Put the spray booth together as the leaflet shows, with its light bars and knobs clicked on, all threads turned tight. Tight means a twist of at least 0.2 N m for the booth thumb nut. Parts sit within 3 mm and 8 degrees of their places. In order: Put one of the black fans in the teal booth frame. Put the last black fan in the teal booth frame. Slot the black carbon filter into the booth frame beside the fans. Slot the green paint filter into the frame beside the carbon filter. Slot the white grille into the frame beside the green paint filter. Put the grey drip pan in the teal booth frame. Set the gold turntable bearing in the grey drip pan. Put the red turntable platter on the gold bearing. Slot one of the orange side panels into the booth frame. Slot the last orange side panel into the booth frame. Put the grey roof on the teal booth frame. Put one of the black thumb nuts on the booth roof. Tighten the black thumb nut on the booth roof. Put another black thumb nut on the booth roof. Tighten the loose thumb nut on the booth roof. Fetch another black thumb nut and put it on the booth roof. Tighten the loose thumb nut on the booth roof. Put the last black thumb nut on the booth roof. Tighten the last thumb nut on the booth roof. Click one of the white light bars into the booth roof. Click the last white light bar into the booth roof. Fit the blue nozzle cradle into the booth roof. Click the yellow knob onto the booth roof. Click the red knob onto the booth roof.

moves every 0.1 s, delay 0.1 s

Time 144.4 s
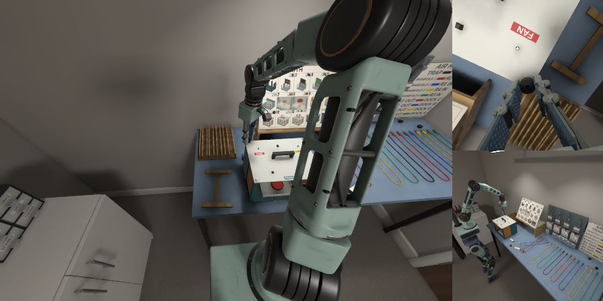C548 R524626382500600501425500434023e543512308 E495549

hold
hold
hold
R500501500500499500512
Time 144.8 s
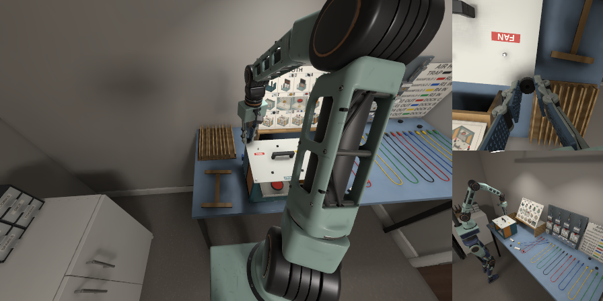C548 R524626382500600501410500457023e540512308 E495549

R500501500500495500500
R500500500499477500500
R500499500499458500500
R500500500500450500500
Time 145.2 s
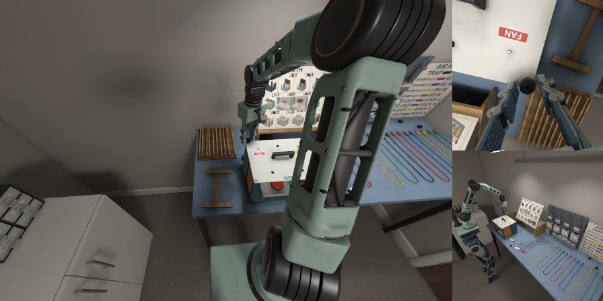C548 R524626382500600500423500436035e541512308 E495549

R500500500500448500500
R500500500500447500500
R500500501500447501500e517505502
R500500500500447501500
